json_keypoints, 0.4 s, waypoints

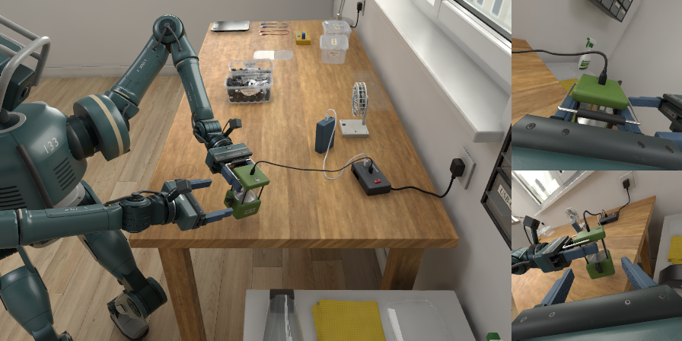R 431 293 138, 4 94 -35, 95 -14 -28, 86. L 440 387 133, 95 -16 -25, -11 -97 21, 57. Camera 1038 -124 761, -60 53 -60, 69 73 -3
{"right": {"points": [426.5, 180.8, 180.2, 380.9, 300.9, 153.0, 481.9, 285.6, 123.8]}, "left": {"points": [325.8, 407.0, 162.7, 436.0, 349.9, 141.0, 444.5, 424.8, 124.4]}}

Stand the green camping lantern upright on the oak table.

{"right": {"points": [426.4, 180.1, 180.3, 380.7, 300.1, 153.3, 481.7, 285.0, 124.1]}, "left": {"points": [321.6, 444.5, 126.9, 430.9, 385.2, 118.6, 445.5, 450.8, 115.3]}}
